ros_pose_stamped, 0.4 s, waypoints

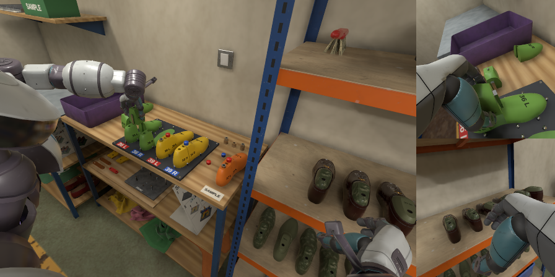R 689 -281 1082, 39 58 -72, 90 -38 19, 80, tips 21 8 153, 30 108 155, 6 108 154. L 499 660 986, 19 8 -98, 43 -91 1, 52, tips 21 -22 153, 31 -95 154, 6 -94 154. Base. Camera 268 -335 1514, 47 68 -57, 84 -54 4
right_pose: {position: {x: 0.6891, y: -0.2810, z: 1.0821}, orientation: {x: -0.751, y: -0.542, z: -0.355, w: 0.128}}
right_gripper: {position: 0.0795}
right_thumb: {thumb_x: 0.0215, thumb_y: 0.0081, thumb_z: 0.1531}
right_index: {index_x: 0.0298, index_y: 0.1078, index_z: 0.1547}
right_middle: {middle_x: 0.0060, middle_y: 0.1083, middle_z: 0.1544}
left_pose: {position: {x: 0.4988, y: 0.6604, z: 0.9861}, orientation: {x: -0.970, y: -0.217, z: -0.105, w: 0.020}}
left_gripper: {position: 0.0525}
left_thumb: {thumb_x: 0.0210, thumb_y: -0.0215, thumb_z: 0.1532}
left_index: {index_x: 0.0305, index_y: -0.0947, index_z: 0.1543}
left_middle: {middle_x: 0.0062, middle_y: -0.0941, middle_z: 0.1544}
base: {forward: 0.0000, left: 0.0000, turn_left: 0.000}

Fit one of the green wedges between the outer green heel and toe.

right_pose: {position: {x: 0.6891, y: -0.2812, z: 1.0820}, orientation: {x: -0.751, y: -0.542, z: -0.355, w: 0.128}}
right_gripper: {position: 0.0796}
right_thumb: {thumb_x: 0.0218, thumb_y: 0.0080, thumb_z: 0.1531}
right_index: {index_x: 0.0298, index_y: 0.1080, index_z: 0.1548}
right_middle: {middle_x: 0.0060, middle_y: 0.1084, middle_z: 0.1544}
left_pose: {position: {x: 0.4976, y: 0.6590, z: 0.9765}, orientation: {x: -0.970, y: -0.217, z: -0.105, w: 0.020}}
left_gripper: {position: 0.0377}
left_thumb: {thumb_x: 0.0271, thumb_y: -0.0758, thumb_z: 0.1330}
left_index: {index_x: 0.0295, index_y: -0.0578, index_z: 0.1432}
left_middle: {middle_x: 0.0066, middle_y: -0.0740, middle_z: 0.1483}
base: {forward: 0.0001, left: 0.0001, turn_left: 0.000}
